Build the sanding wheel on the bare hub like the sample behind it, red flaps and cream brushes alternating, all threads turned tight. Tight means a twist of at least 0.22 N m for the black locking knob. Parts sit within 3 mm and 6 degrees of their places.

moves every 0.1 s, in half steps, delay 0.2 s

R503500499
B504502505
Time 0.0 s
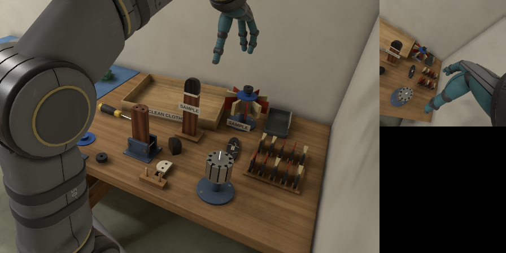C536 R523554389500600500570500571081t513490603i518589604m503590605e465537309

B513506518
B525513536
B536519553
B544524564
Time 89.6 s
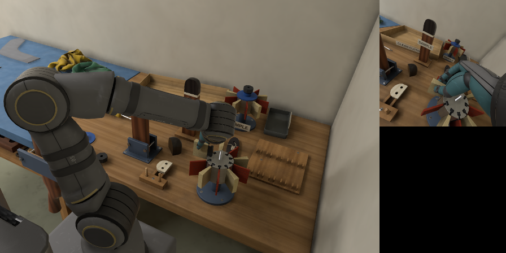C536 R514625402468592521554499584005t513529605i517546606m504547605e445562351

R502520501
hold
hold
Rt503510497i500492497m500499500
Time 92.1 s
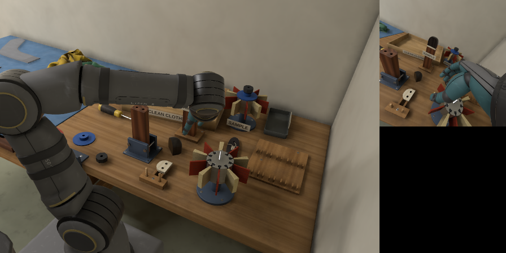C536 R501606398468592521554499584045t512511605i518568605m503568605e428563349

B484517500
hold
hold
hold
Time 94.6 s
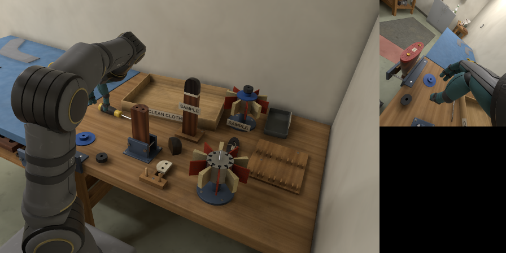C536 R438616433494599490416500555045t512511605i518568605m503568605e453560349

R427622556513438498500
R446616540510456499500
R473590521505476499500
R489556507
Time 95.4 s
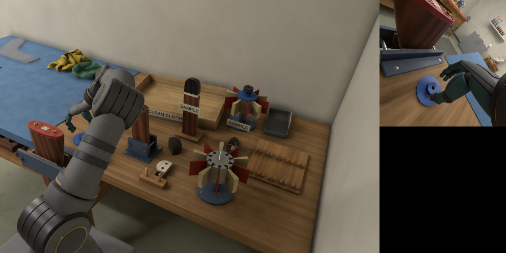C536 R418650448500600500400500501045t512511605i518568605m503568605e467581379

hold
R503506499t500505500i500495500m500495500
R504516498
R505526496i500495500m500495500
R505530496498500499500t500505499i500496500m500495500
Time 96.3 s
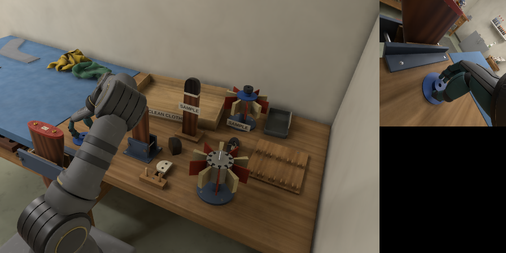C536 R418655447500600500400500501028t512519604i518560605m503559605e468582380

Rt500504500i500496500m500499500
Rt500500499i500496500m500501500
Rt500504499i500499500m500498499
R500494500t501509498i499496499m500496499
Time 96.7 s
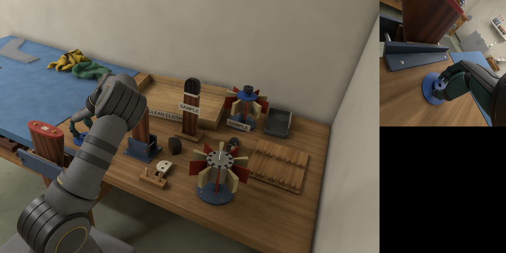C536 R418655447500600500400500501025t512520605i518557605m503557606e468582380

R500472500t501511498i499496499
R500446500t501509498
R503416499t501509498i500495499
R507394497500502500500
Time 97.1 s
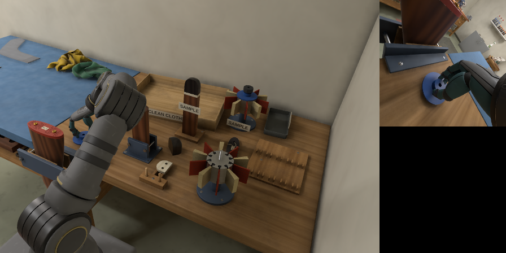C536 R418653447500600500400500501023t513521604i518557605m503556605e468582380

R523382488500510500500t501510498i500493498m501496498
R547378477500522500500t501511497m501495498
R582378460500538500500t501512497i499492497
R609378446500550500500t501513497i499492498e482434382
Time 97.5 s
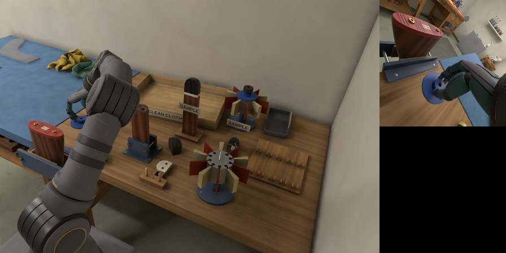C536 R422632446500600500400500507022t513521604i518557605m503556605e465574372

R624382437499558502500e458438379
R628392434499560502500
R627418436499562502500
R629450437498562499500
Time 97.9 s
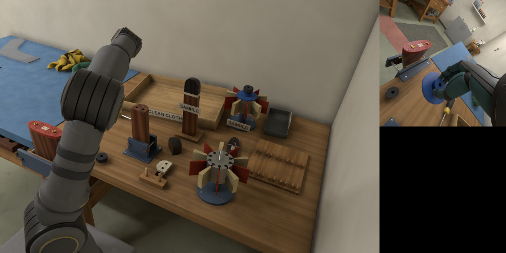C536 R442611436500600500408500539022t513522604i518557605m503556605e459562351

R630478435498560499500
R631492436498560499500
R630496435500560500500
R630498435500562500500
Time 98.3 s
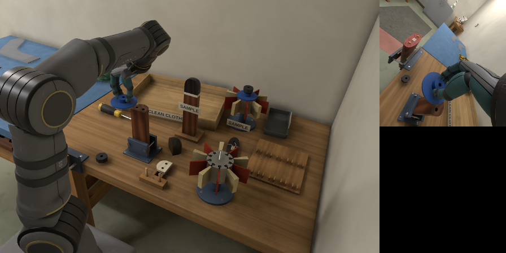C536 R465604425500600500428500570022t513522604i518557605m503556605e442559344

R630500435500562500500
R630500435498560499500
R629500437498560499500
R629500437498560499500
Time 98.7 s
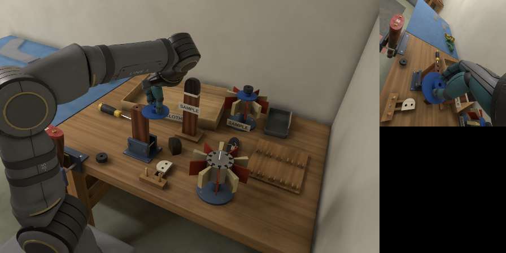C536 R488604414500600500460499592022t513522604i518557605m503556605e440559343

R629504437498562499500
R629512437498560499500
R619538441500556500500
R606562447501550498500
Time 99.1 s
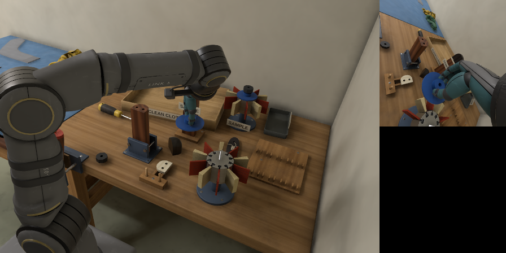C536 R511605402500600500496500600022t513522604i518557605m503556605e446559341

R573566464501536498500
R542552481499520497500
R515528495
hold
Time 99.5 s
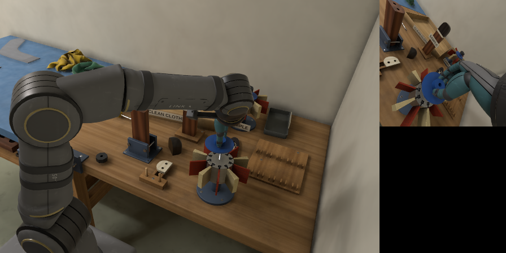C536 R526615395500600500521500598022t513522604i518557605m503556605e452559339

hold
hold
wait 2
R501502503499500502500
R502504504
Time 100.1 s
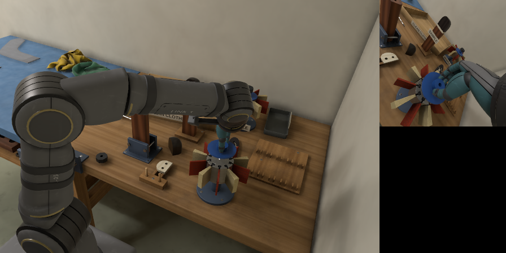C536 R526616395500600500521500598022t513522604i518557605m503556605e452559339

R502508504498500503500
R502510501
R500512500
R500514500
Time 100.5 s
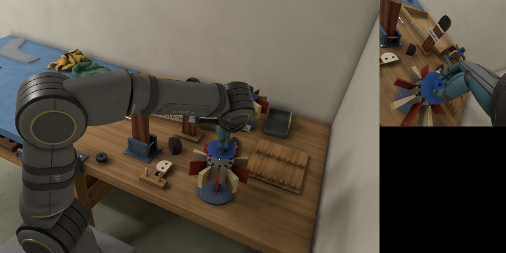C536 R526618395499600499521501598022t513522604i518557605m503556605e453559339

R502514501
R502514501
R500512500
R500512500
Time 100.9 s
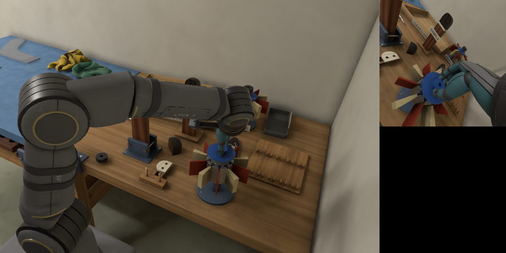C536 R526620395499600499521501598022t513522604i518557605m503556605e454559339

R500512500t500512497i500492498
R502514501
R500514500
R500514500
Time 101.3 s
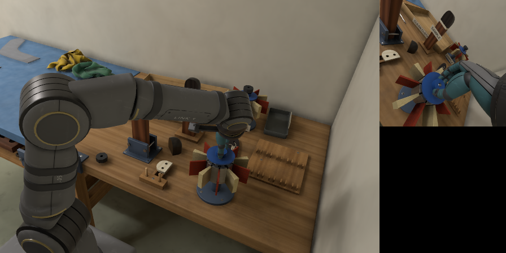C536 R526622395499600499521501598022t512522604i518557605m503556605e454560339

R500512500
R502512501
R501510503
hold
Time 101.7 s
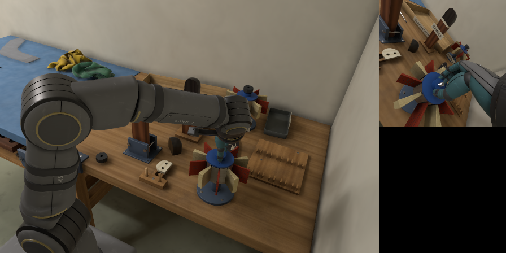C536 R526625395499600499521501598022t512522604i518557605m503556605e455560339

hold
R500504500
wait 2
R502502501t501506499i500496499m500498500
R502500501t500499500i500499500m500499500
R500488500i500501500m500501500
R495474501500498500500t500499500i500502500m500502500
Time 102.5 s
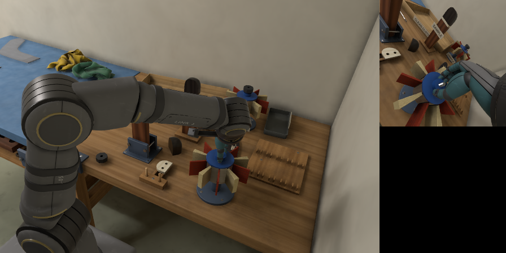C536 R526625395499600499521501598023t512521604i518557605m503556605e455560339

R474458508500490500500t500499500i500503500m500503500
R447450519500478500500t500498500i500503500m500503500
R409462532500462500500t500492500i500508500m500509500
R383480540500450500500t501490500i500510500m500511500e432496524
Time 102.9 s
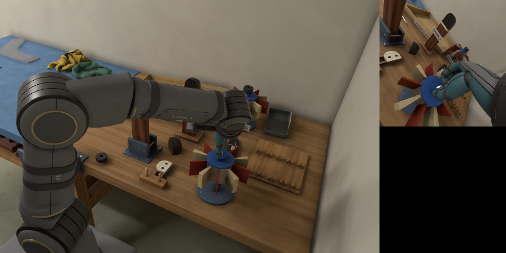C536 R522619396499600499516501599028t512519604i518560605m503559605e451559340

R367494544502444501500e426498526
R364500544502444501500
R361502545501442503500
R361502545499442502500i499500500
